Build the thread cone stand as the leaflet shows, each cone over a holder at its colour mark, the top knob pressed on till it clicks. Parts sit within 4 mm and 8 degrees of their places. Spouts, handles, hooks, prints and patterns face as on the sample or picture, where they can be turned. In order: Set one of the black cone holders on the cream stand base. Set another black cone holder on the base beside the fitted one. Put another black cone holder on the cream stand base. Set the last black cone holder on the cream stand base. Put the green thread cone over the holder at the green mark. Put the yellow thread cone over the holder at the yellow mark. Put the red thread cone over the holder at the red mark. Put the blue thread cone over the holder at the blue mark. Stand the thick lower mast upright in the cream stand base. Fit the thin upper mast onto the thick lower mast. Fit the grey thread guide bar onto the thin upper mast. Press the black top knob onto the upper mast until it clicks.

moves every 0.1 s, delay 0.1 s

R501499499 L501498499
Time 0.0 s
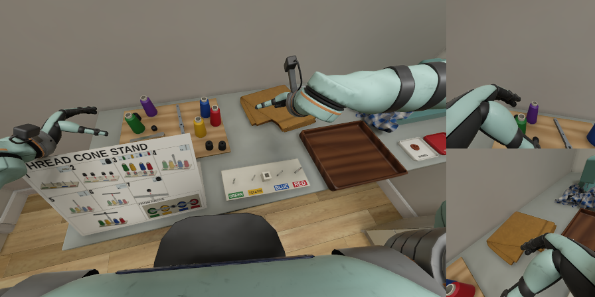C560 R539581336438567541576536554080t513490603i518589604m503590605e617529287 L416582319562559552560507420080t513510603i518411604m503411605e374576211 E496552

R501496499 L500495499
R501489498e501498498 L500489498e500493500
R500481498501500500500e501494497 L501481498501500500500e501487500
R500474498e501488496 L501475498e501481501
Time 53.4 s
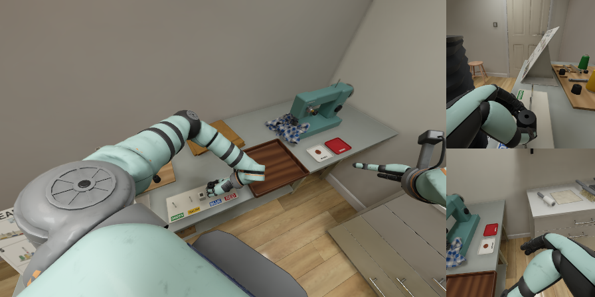C549 R599586304474567569593536500080t513490603i518589604m503590605e631545215 L487647323444571543561500579022t513480604i518445605m503444605e473574337 E532547

hold
L499499499
hold
hold
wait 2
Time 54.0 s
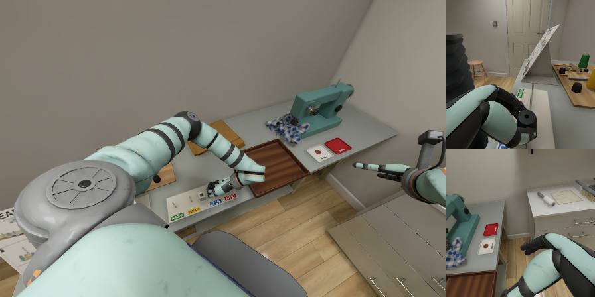C549 R599586304474567569593536500080t513490603i518589604m503590605e632545215 L487647323445571543561500579022t513480604i518445605m503444605e473574337 E532547

L499499500
L499501500
L499502500
L499502500
L499502499
L499503499
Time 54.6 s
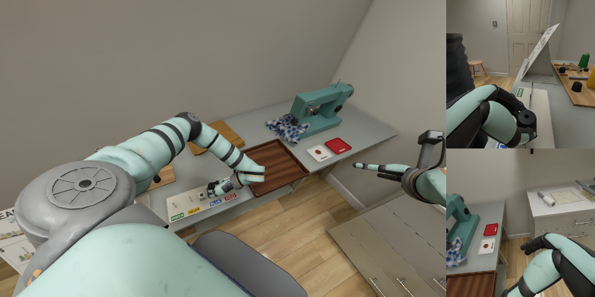C549 R599586304474567569593536500080t513490603i518589604m503590605e632545215 L487649324445571543561500579022t513480604i518445605m503444605e473575337 E532547

L499503499
L499503499
L499502500
L499500500
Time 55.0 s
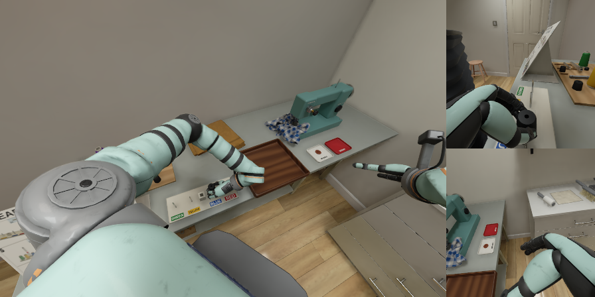C549 R599586304474567569593536500080t513490603i518589604m503590605e632545215 L487650323445571543561500579022t513480604i518445605m503444605e473576336 E532547

hold
hold
L499506499
L499514499
L500517499
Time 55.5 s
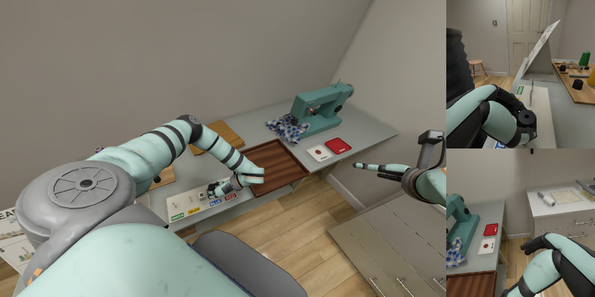C549 R599586304474567569593536500080t513490603i518589604m503590605e632545215 L487653324445571543561500579022t513480604i518445605m503444605e474579335 E532547

L499518499
L499516500
L499513499
L499508499
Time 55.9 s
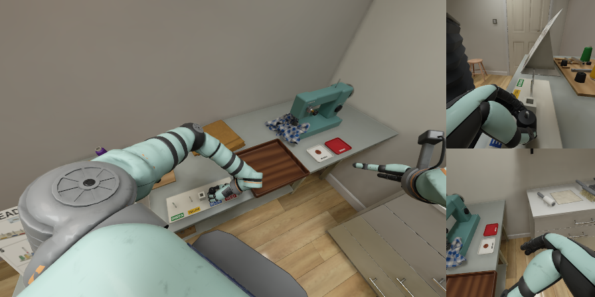C549 R599586304474567569593536500080t513490603i518589604m503590605e632545215 L487661324444571543561500579022t513480604i518445605m503444605e476584332 E532547

hold
hold
L499498500t501486496i499509497m500506498
Lt500495499i500503499m500502499
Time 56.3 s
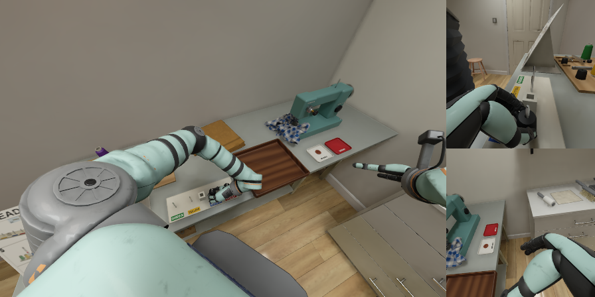C549 R599586304474567569593536500080t513490603i518589604m503590605e632545215 L487662324445571543561500579022t513480604i518445605m503444605e476584332 E532547

L499497500t500501500i500499500m500499500
L499495499t500501500i500499500m500498500
L501487498t500501500i500498500m500498500
L501478497500501501500t500502500i500498500m500497500
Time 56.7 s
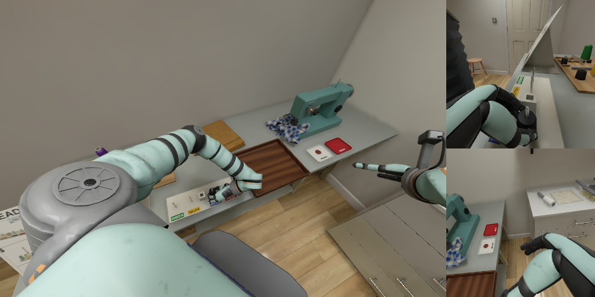C549 R599586304474567569593536500080t513490603i518589604m503590605e632545215 L488659323445571543561500579026t513482605i518443605m503442605e475582333 E532547

L490472499504506506500t500505500i500493500m500494500
L476470502509510511500t500509500i500489500m500490500e500481508
L461476506510513513500t500508500
L450485510508513514500e496485506
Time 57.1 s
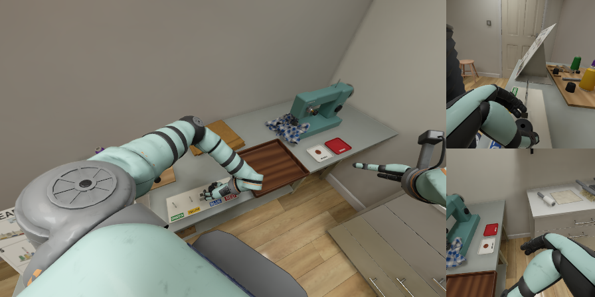C549 R599586304474567569593536500080t513490603i518589604m503590605e631545215 L481649324443561555570500572040t513488605i518436605m503435605e474574337 E532547

L445494512505510511500t500501500e488488506
L443499512502507506500t500499500
L443503511498503502500
L444505511495498498500
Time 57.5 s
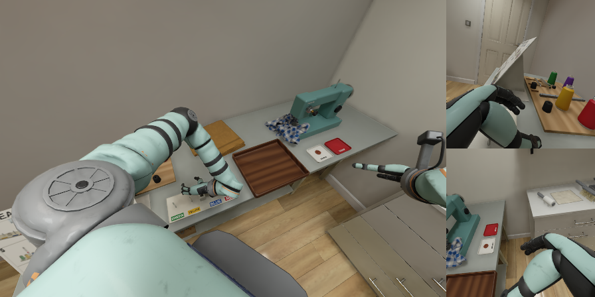C549 R599587304474567569593536500080t513490603i518589604m503590605e632545215 L457647330445550567579506561046t512491605i518432605m503432605e464570340 E532547

L444505512494495494500
L444506512495494492500
L449507511497493492500
L455508510498494493500
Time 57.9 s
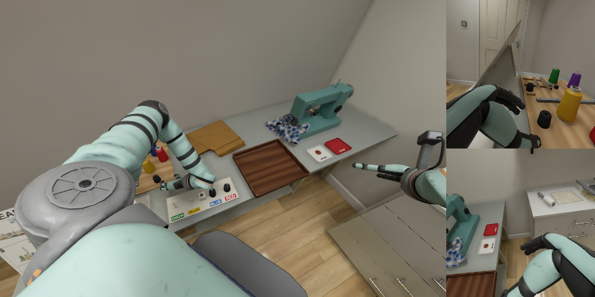C549 R599586304474567569593536500080t513490603i518589604m503590605e632545215 L431651336445561557574503567046t512490605i518432605m503431605e441564340 E532547

L466508509499496495500
L478507507
L490504503
hold
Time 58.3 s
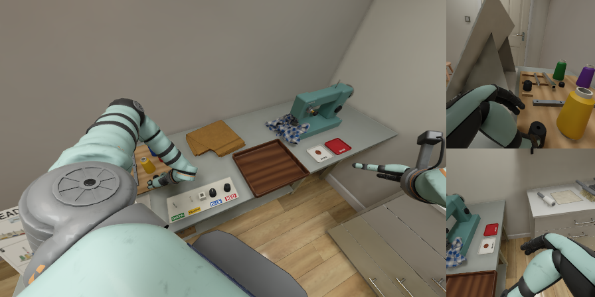C549 R599586305474567569593536500080t513490603i518589604m503590605e632545215 L420654339446564554571500570046t512490605i518432605m503431605e432564338 E532547

L500499499
hold
hold
L496507503t500499500m500501500
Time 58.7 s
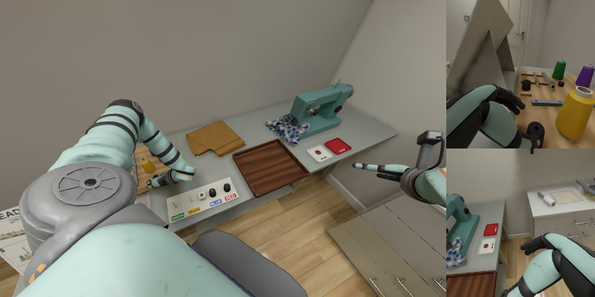C549 R599586305474567569593536500080t513490603i518589604m503590605e632545215 L420654339446564555571500570046t512490605i518432605m503431605e432564338 E532547

L493515508
L492518509
L492517508501500499500
L495510505
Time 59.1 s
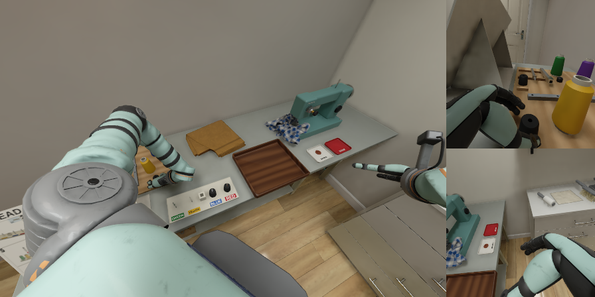C549 R599586304474567569593536500080t513490603i518589604m503590605e632545215 L417663343446564555571500570045t513490605i518432605m503432605e432569336 E532547

L498502501
hold
hold
hold
Lt500497500i500503500m500503500
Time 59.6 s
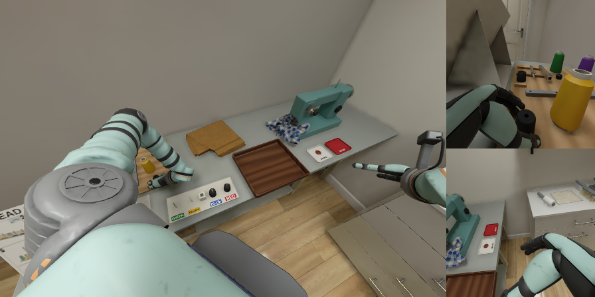C549 R599586305474567569593536500080t513490603i518589604m503590605e632545215 L416663344447564555571499570044t513489605i518432605m503433605e432570336 E532547

Lt500495500i500505500m500505500
Li500505500m500505500
Lt500495500i500505500m500505500
Lt500495500i500505500m500505500
Li500505500m500505500
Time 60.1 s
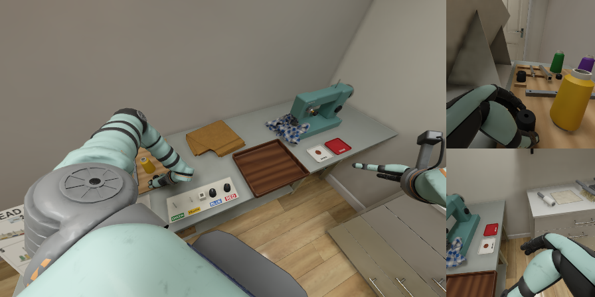C549 R599586305474567569593536500080t513490603i518589604m503590605e632545215 L416663344447564555571499570034t513484605i518438605m503438605e432570336 E532547

Lt500495500i500505500m500505500
Lt500495500i500505500m500505500
Lt500500499i500505500m500501500
Li500505500
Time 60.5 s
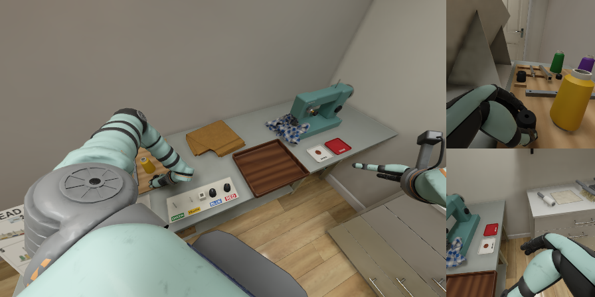C549 R599586305474567569593536500080t513490603i518589604m503590605e632545215 L416663344447564555571499570025t513481605i518443605m503443606e432570336 E532547

Lt500494499i500502499m500502499
Lt501485497i500505498m501505498
Lt502478495i499509497m501507498
Lt502479494i499511496
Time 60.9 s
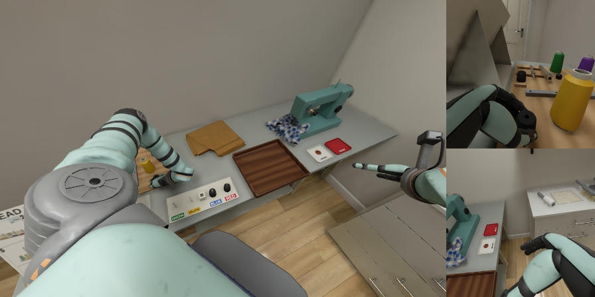C549 R599586305474567569593536500080t513490603i518589604m503590605e632545215 L416663344447564555571499570023t513479604i518445605m504443605e432570336 E532547

Lm500508497
Li500512496
hold
hold
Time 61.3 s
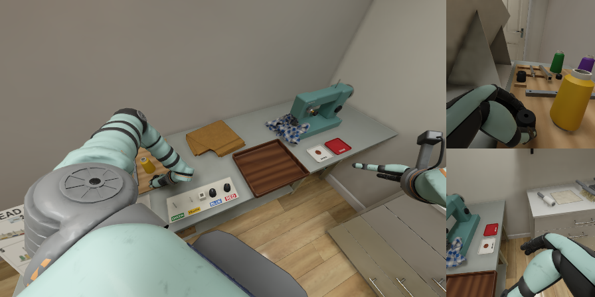C549 R599586305474567569593536500080t513490603i518589604m503590605e632545215 L416663344447564555571499570022t513479604i518445605m503443605e432570336 E532547

L501488497499499500500
L505477494499499501500
L515470486499498501500
L524467476499497502500
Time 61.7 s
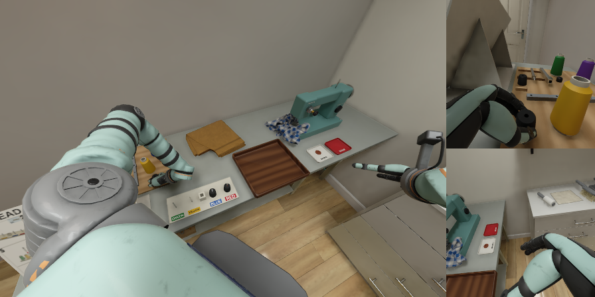C549 R599586304474567569593536500080t513490603i518589604m503590605e632545215 L420655340445565553570501571022t513479604i518445605m503443605e432564337 E532547

L531469467499497501500
L535473462
L536478459
L536483458501500499500
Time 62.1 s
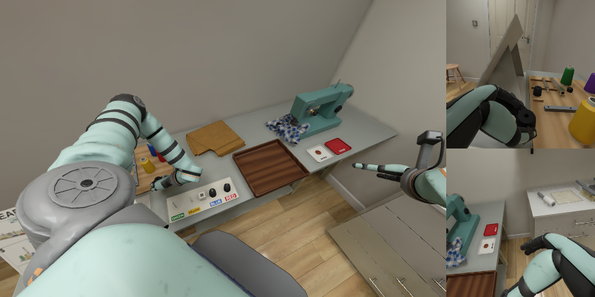C549 R599587305474567569593536500080t513490603i518589604m503590605e632545215 L432645327444565551569502573022t513479604i518445605m503443605e438561340 E532547

L534492459501502499500
L530502463500503499500
L521512475499502499500
L510517486e509523495
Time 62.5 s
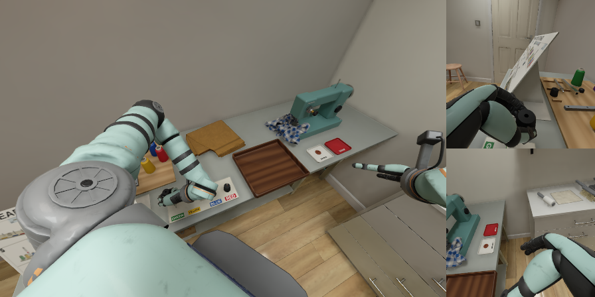C549 R599587305474567569593536500080t513490603i518589604m503590605e632545215 L446643311447565554571500570022t513479604i518445605m503443605e449570340 E532547

L503511494
L500503498
hold
hold
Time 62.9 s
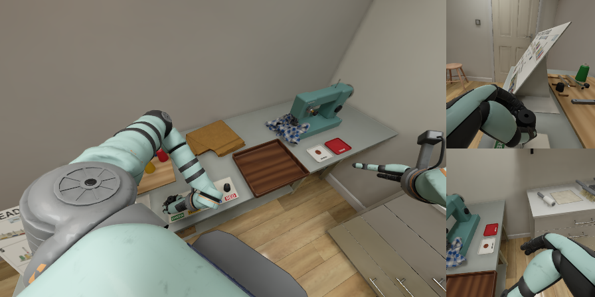C549 R599586304474567569593536500080t513490603i518589604m503590605e632545215 L448647309447566553571500570022t513479604i518445605m503443605e450574339 E532547

hold
L499500500
L499502500
L499502499
L499502499
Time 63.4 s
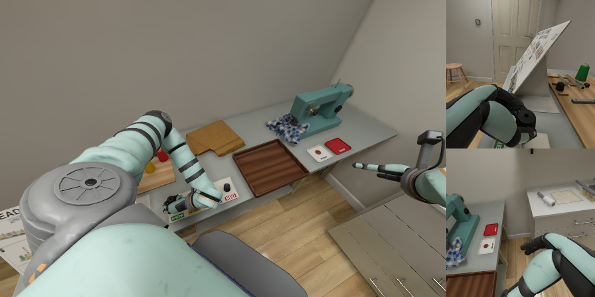C549 R599586304474567569593536500080t513490603i518589604m503590605e632545215 L447648309447566553571500570022t513479604i518445605m503443605e450574339 E532547

L500502499
L500503499
L500503499
L499503499
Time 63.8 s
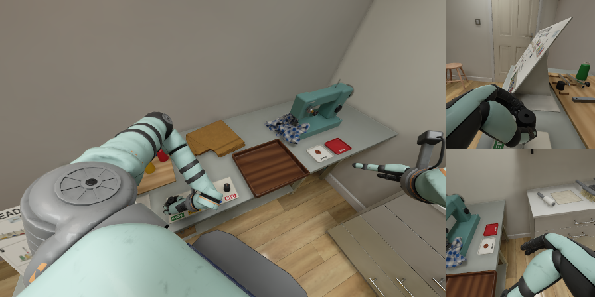C549 R599586304474567569593536500080t513490603i518589604m503590605e632545215 L447650309447566553571500570022t513479604i518445605m503443605e450576338 E532547

L499502499
hold
hold
hold
L500507500500500499500
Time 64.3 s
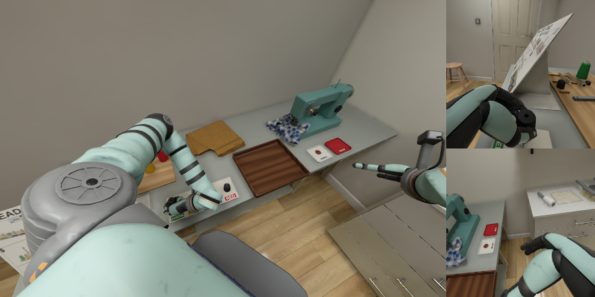C549 R599586304474567569593536500080t513490603i518589604m503590605e632545215 L447651309447566553571500570022t513479604i518445605m503443605e450576338 E532547

L500515500
L500517499
L499517499
L499516500501500499500
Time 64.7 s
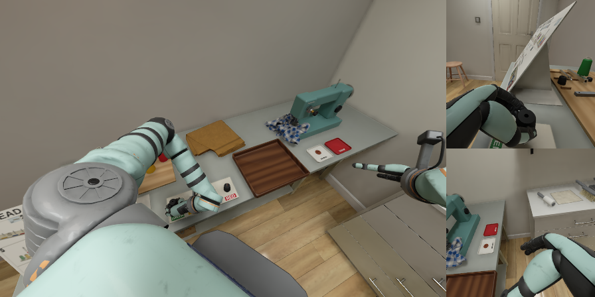C549 R599586305474567569593536500080t513490603i518589604m503590605e632545215 L447658309447566553571500570022t513479604i518445605m503443605e451581336 E532547

L500514500
L500508499
hold
L499499500500500499500
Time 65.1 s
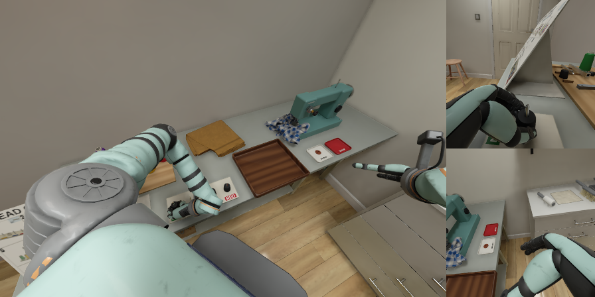C549 R599586305474567569593536500080t513490603i518589604m503590605e632545215 L447662309447566554571499570022t513479604i518445605m503443605e452584335 E532547

hold
Lt501486496i499509498m500506498
L500499499t500495499i500503499m500502499
L500498499t500501500i500499500m500499500
L499497500t500501500i500499500m500499500
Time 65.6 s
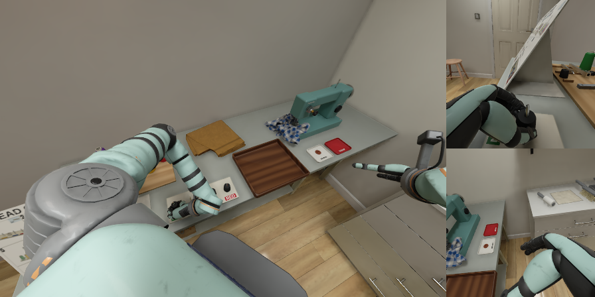C549 R599586305474567569593536500080t513490603i518589604m503590605e632545215 L447662309448566554571499570024t513480605i519444605m503442605e451584335 E532547

L500495499t500502500i500498500m500498500
L502487497t500502500i500498500m500498500
L502478497499500500500t500505500i500494500m500495500
L496469506492500500500t500510500i500489500m500490500
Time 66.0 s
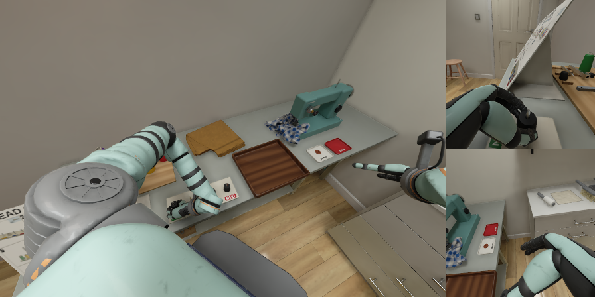C549 R599586305474567569593536500080t513490603i518589604m503590605e632545215 L448655309448568552571500570032t513483605i518439605m503438605e451580337 E532547

L487465517485500499500t500513500i500486500m500487500
L474472527479498500500i499489500
L462481535476495502500
L454486535477490503500
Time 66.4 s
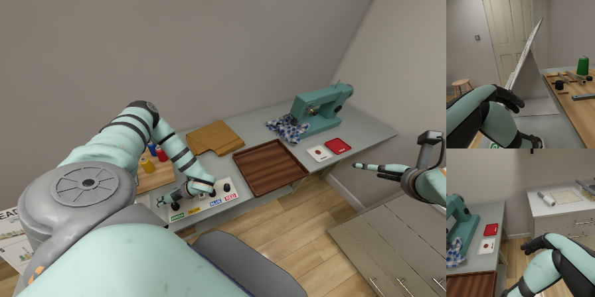C549 R599586304474567569593536500080t513490603i518589604m503590605e632545215 L435645321446580525567523571055t513495605i518427605m503427605e438562340 E532547

L451489530480486504500
L449491525487483506500
L448492520493481507500
L445494514501480506500
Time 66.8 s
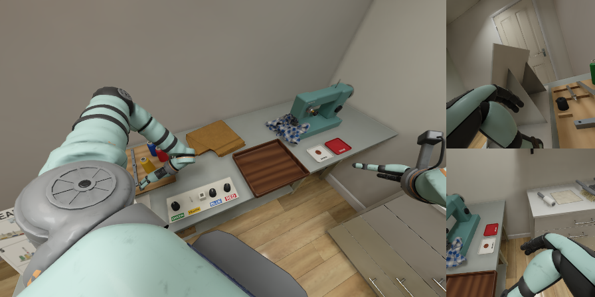C549 R599586304474567569593536500080t513490603i518589604m503590605e632545215 L416642329438578497547540578056t513495605i518427605m503426605e426554336 E532547

L443496506508480504500
L444501498514481501500
L446508490518484499500
L454516484520488496500
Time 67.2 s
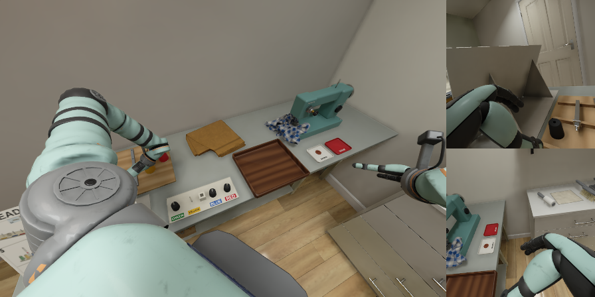C549 R599586304474567569593536500080t513490603i518589604m503590605e632545215 L391644329438578493521525594056t513495605i518427605m503426605e412551328 E532547

L465522481520492495500
L478522485515496495500
L488518491510498496500
L495509495506499498500
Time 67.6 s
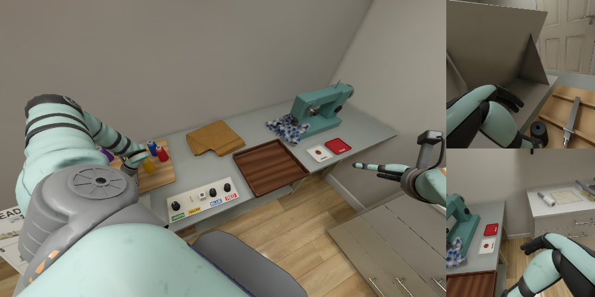C549 R600586305474567569593536500080t513490603i518589604m503590605e632545216 L380654324444582506514502599056t513495605i518427605m503426605e404551322 E532547

hold
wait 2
L500499498
hold
hold
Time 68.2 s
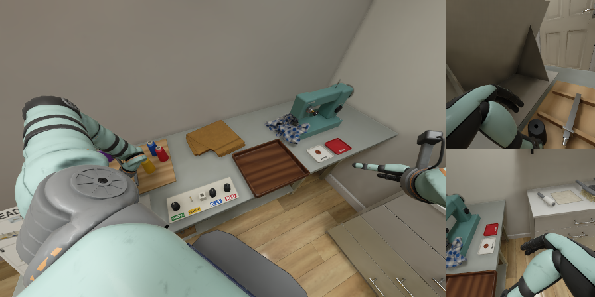C549 R599586305474567569593536500080t513490603i518589604m503590605e632545215 L380654324444583508514500599056t513495605i518427605m503426605e404551321 E532547

hold
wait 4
L496508500t500495500i500505500m500505500
L492517501
L491518501t500495500i500505500m500505500
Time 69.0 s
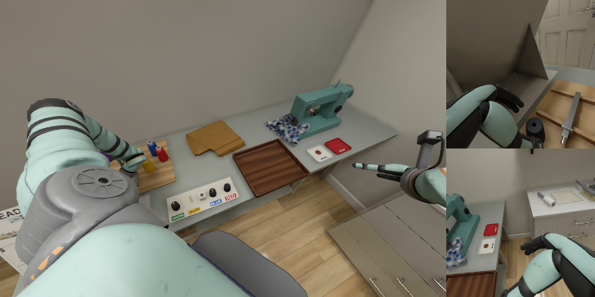C549 R599586305474567569593536500080t513490603i518589604m503590605e632545215 L377660324444583508513500599049t513492605i517431605m503430605e405555322 E532547

L492515501t500495500i500505500m500505500
L496508499i500505500m500505500
Lt500496500i500505500m500505500
Lt500496500i500505500m500505500
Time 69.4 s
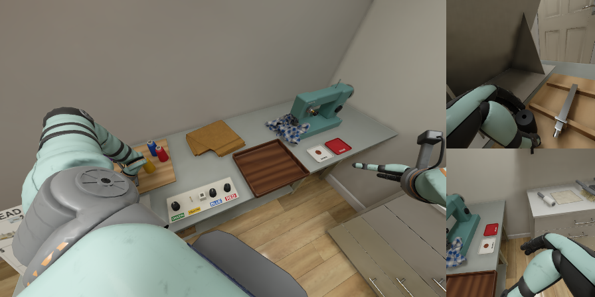C549 R599586305474567569593536500080t513490603i518589604m503590605e632545215 L376663324444583508514500599039t513487605i517436605m503436605e406559322 E532547

L500498499t499496500i500505500m500505500
Lt499496500i500505500m500505500
Lt500496500i500505500m500505500
Lt500496500i500505500m500505500
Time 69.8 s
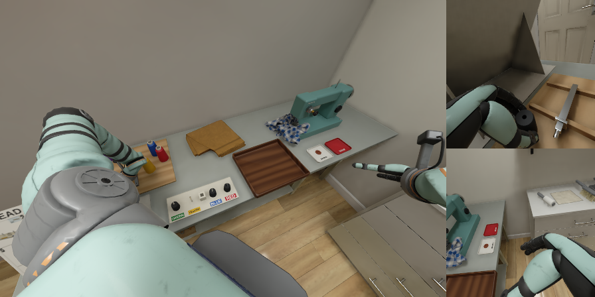C549 R599586305474567569593536500080t513490603i518589604m503590605e632545215 L376663325444583508514500599030t513484605i517441605m503441605e406559323 E532547

Lt500495500i500505500m500505500
Lt500495500i500505500m500506500
Lt500500499i500505500m500500499
Lt500495499i500502499m500502499
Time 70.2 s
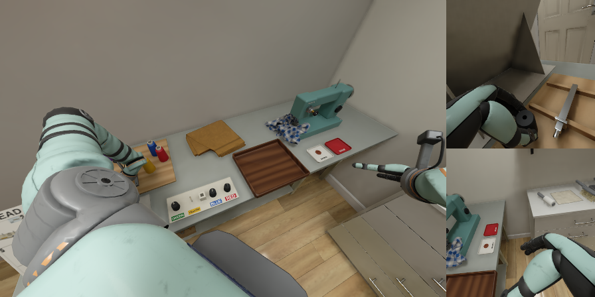C549 R599586305474567569593536500080t513490603i518589604m503590605e632545215 L376663324444583508514500599024t513482605i517446606m503444606e406559323 E532547

Lt501487497i500506498m500504498
Lt502479495i500509497m500507498
Lt501485497i500507498m500505499
L501496499i500508498m500506498
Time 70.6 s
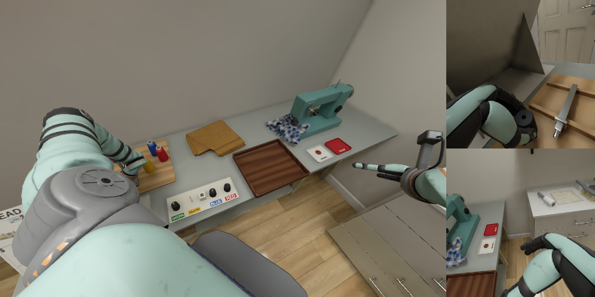C549 R599586305474567569593536500080t513490603i518589604m503590605e632545215 L376663324444583508514500599022t513479604i518446605m503444606e406559322 E532547

L502487500498498499500
L504477501495494499500t501487497
L518471505490487501500
L534469508485483502500t501485496i499509497
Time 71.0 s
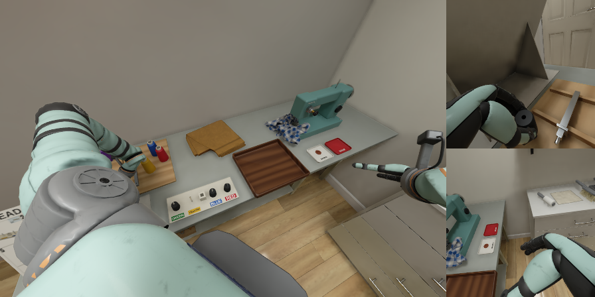C549 R600586305474567569593536500080t513490603i518589604m503590605e632545216 L379655326444583496504508600022t513480604i518446605m503444605e406555323 E532547

L548474509485485504500t501483495i499510496m501507497
L558481507487491507500t501481494i499511496m501508497
L562486501492501510500
L563489496498510510500
